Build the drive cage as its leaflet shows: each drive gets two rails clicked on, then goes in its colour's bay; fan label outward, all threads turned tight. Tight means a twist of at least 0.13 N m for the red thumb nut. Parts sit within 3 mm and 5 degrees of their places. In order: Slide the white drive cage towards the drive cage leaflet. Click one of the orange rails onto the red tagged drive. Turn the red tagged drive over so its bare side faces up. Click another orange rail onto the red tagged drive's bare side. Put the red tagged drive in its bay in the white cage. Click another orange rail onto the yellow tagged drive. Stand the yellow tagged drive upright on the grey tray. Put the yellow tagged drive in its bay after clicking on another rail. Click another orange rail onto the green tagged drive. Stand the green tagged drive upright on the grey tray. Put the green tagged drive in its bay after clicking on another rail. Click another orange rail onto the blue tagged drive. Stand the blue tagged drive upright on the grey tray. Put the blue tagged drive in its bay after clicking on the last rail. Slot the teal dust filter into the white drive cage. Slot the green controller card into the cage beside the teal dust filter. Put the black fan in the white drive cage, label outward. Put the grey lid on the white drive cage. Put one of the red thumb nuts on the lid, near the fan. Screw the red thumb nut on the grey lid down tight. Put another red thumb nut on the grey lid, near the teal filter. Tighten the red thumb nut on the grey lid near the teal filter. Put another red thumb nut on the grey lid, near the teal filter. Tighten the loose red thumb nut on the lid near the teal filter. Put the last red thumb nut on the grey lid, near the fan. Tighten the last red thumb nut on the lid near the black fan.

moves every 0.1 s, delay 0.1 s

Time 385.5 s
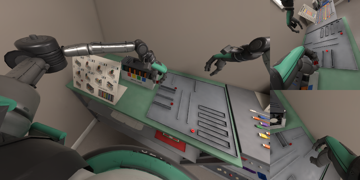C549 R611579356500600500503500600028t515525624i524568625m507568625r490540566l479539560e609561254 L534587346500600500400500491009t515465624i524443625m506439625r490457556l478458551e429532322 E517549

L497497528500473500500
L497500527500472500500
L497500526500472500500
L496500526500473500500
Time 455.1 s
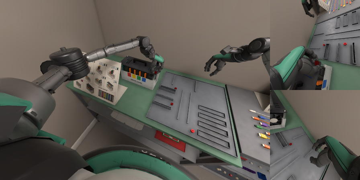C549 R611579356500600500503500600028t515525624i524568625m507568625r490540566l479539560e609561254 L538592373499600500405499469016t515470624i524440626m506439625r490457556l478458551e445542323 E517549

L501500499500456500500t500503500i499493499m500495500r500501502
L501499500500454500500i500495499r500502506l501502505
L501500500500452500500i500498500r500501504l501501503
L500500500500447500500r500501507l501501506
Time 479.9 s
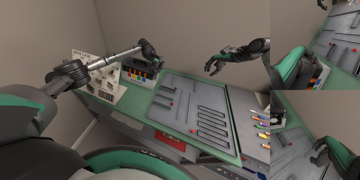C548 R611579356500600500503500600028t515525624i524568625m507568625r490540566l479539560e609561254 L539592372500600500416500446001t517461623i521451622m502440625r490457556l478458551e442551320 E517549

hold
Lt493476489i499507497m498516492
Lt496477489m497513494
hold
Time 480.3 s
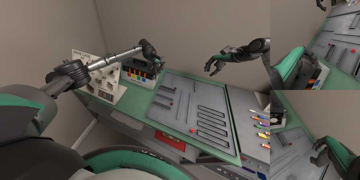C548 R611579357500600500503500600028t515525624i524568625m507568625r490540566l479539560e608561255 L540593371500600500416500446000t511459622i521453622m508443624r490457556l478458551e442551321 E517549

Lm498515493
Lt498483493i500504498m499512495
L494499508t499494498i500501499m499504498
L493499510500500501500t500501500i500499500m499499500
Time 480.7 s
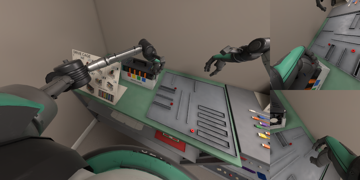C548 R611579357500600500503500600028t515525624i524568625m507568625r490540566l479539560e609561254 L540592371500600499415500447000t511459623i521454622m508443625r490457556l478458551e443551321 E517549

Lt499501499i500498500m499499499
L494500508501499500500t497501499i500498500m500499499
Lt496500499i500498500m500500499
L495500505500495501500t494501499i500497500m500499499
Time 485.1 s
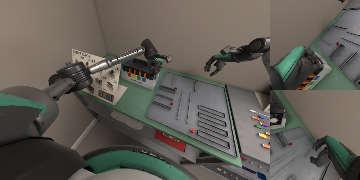C549 R611579356500600500503500600028t515525624i524568625m507568625r490540566l479539560e609561254 L538592373500600500434500425004t519463624i524447624m504441625r490457556l478459551e444554320 E517549

hold
Lt492474487i497509496m499515492
Li498505498m497517491
L499499500i499502499m497518490
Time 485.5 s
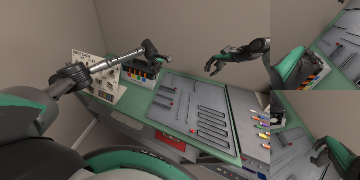C549 R611579356500600500503500600028t515525624i524568625m507568625r490540566l479539560e609561254 L539592373500600500434500425003t517463624i523451622m508439626r490457556l478459551e444554320 E517549

hold
Lt495475488m498520489
hold
hold
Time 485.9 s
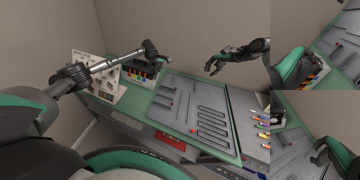C549 R611579356500600500503500600028t515525624i524568625m507568625r490540566l479539560e609561254 L539592372500600500434500425002t515462623i522452622m502439626r490457556l478459551e444554319 E517549

Lt496477489i499505498m506520490
Lt495477489i499506497m506521489
Lt497478490i499505498
L498499503500500500500t497489496i500500499m504510496
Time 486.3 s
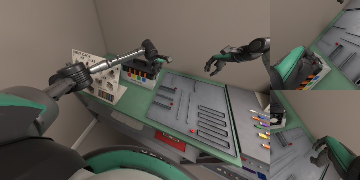C549 R611579356500600500503500600028t515525624i524568625m507568625r490540566l479539560e609561254 L539592372500600500434500425000t515462623i522455621m500440625r490457556l478459551e444554319 E517549

L497498503t499500500i500497501m499500500
L497498503t499501500i501496501m498499500
Lt499501499i501496501m498499499
Lt499501499i501496501m499498499
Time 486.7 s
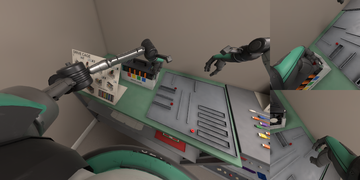C548 R611579356500600500503500600028t515525624i524568625m507568625r490540566l479539560e609561254 L539592372500600500433500425005t516465624i522453621m500439626r490457556l478459551e444554320 E517549

Li500496501m500499500r500500501l500500501
L498500503500489501500t499506500i502487502m501493500r500501504l500500502
L498500503500473501500i501484503m503496500l500501503
L498501503500463501500t500506501i501480504m504495500r500503504l501502505
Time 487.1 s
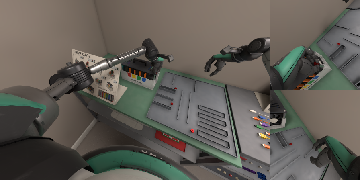C548 R611579356500600500503500600028t515525624i524568625m507568625r490540566l479539560e609561254 L538591373500600500443500418014t515469623i523446622m500435625r490458558l478459552e445554320 E517549

L500502501500461500500i499485503m503499501r500502504l501502505
L500501500501471500500i500496501m503500500r500502504l500500503
L500500499501487500500i500503500m503501500l500500503
L500500499500496501500r500500502
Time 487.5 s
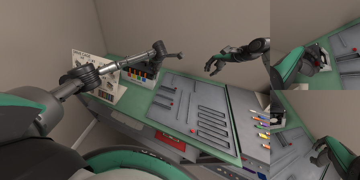C549 R611579356500600500503500600028t515525624i524568625m507568625r490540566l479539560e609561254 L538592373501600500486500401028t515473624i524429626m504433625r490460563l478460557e453555319 E517549

Lr500500502
Ll500500501
Lr500499502
hold
hold
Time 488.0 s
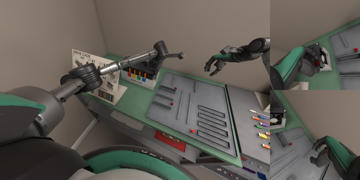C549 R611579356500600500503500600028t515525624i524568625m507568625r490540566l479539560e609561254 L538592373500600500487500401026t515474624i524433625m506433625r490460566l478461559e454554319 E517549

hold
L500500500
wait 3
L501500499t500495500i500505500m500505500
L501501499
Lt500495500i500505500m500505500
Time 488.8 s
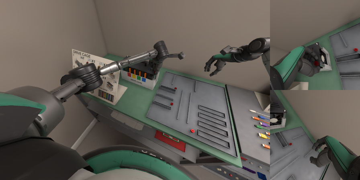C549 R611579356500600500503500600028t515525624i524568625m507568625r490540566l479539560e609561254 L538592373500600500487500401024t515473624i524434625m506434625r490460566l478461559e454555319 E517549

Lt500496500i500505500m500505500
L500499500500501499500t500496500i500505500m500505500
Lt500496500i500505500m500500499
L500500499500500500500t500501500i500506500
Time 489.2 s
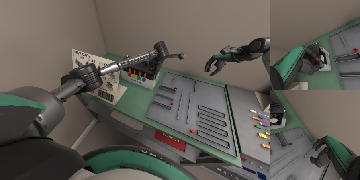C549 R611579356500600500503500600028t515525624i524568625m507568625r490540566l479539560e609561254 L538592373500600500487500401013t515468625i524441626m506439626r490460566l478461559e454555319 E517549

Li500506500m500499499
Lt501492498i499503499m500505499r500500499
Lt502481494i498507496m500510497r500500497l501500498
Lt502476491i497509495m499512495
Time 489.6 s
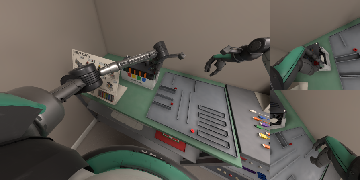C549 R611579356500600500503500600028t515525624i524568625m507568625r490540566l479539560e609561254 L539592373500600500487500401011t515468625i524445626m506438625r490459566l478461559e454555319 E517549

L500499500500502500500r500500497l501500497
L500499500500511500500i498510496m499512495r500500497
L499499500500520500500m500512495r500500497l501500498e483497502
L499499500500525500500t501478492r500500497l500500498
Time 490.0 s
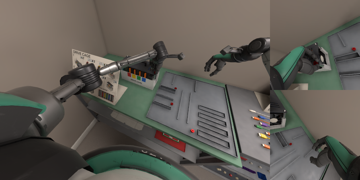C549 R611579356500600500503500600028t515525624i524568625m507568625r490540566l479539560e609561254 L539592373500600500480500402008t516465624i523445625m505440625r490460563l479461556e453555319 E517549

L499499500500526500500t501476491i498510496m500514494r500500497l500500498
L499499500500526499500t500474489i497510496m500515493l500500498
L499499500500525499500t499472487i497511495m500516492r500499497l500499498
L500499500500516499500l500499498
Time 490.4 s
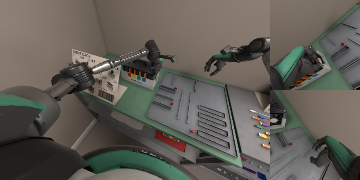C549 R611579356500600500503500600028t515525624i524568625m507568625r490540566l479539560e609561254 L539592373499600500449500414005t518463624i524447624m505440625r490460560l479460554e446554319 E517549

Lt496473487
Lr499499499l500499499
Lt494477490i498509496m499514493r499499499l500499499
Lt493481492i499504498m499513494
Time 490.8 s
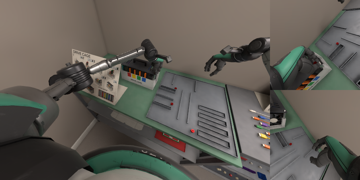C549 R611579356500600500503500600028t515525624i524568625m507568625r490540566l479539560e609561254 L539592373501600500434501425004t520462624i523447624m507440625r491459557l479459552e444554319 E517549

Lt495478490m499515492r500499499
Lt496482492m499512494
Lt499494498i500501500m500505498
L498499502500500501500t500501500i500501500m499500500r500501500
Lt500501500i500499500m500499500
Lt500501500i500499500m500498500
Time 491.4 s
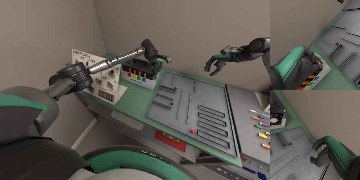C549 R611579356500600500503500600028t515525624i524568625m507568625r490540566l479539560e609561254 L539592373501600500433501425004t518463624i523450623m506439625r490458556l478458551e444554319 E517549

L498500501500499500500t499501500i500498500m500498500
L498499501500496500500t499501500i500498500m500498500
L498499502500483500500t498508500i501487501m500493500r500500503l500501501
L498498503500469500500t498504500i500489501m500498500r500501504
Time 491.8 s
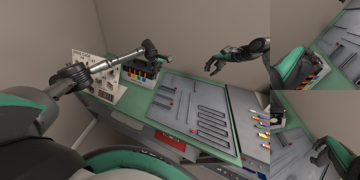C549 R611579356500600500503500600028t515525624i524568625m507568625r490540566l479539560e609561254 L539592373500600500437500422009t518466624i523447623m506436626r490459556l478458551e444554319 E517549

L499500502500462500500t498506500i500485501m500496500r500501503l501502505e520498501
L500501500500463500500i500492501m500500499r500501505l501501504
L500501500501476501500t499503500i500497501
Lm500501500r500500504l500500502
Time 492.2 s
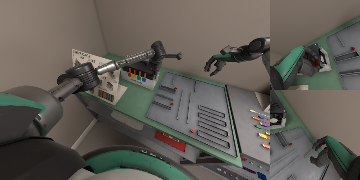C549 R611579356500600500503500600028t515525624i524568625m507568625r490540566l479539560e609561254 L538592373501600500484500401025t516472624i523432625m506432625r490460562l479460556e451554319 E517549

Lt499501500i500502500r500499503
Lr500500502l500500502
L500499500r500500502l500500502
hold
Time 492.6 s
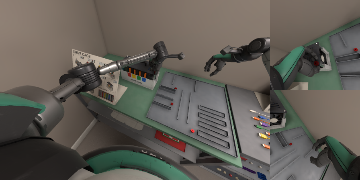C549 R611579356500600500503500600028t515525624i524568625m507568625r490540566l479539560e609561254 L538592373500600501487501401025t515473624i523433625m506433625r490460565l478460558e454554319 E517549

Lt500498500i500502500m500503500l500500502
L501499499499500500500t500496500i500504500m500505500
Lm500505500
Lt500496500i500504500m500505500
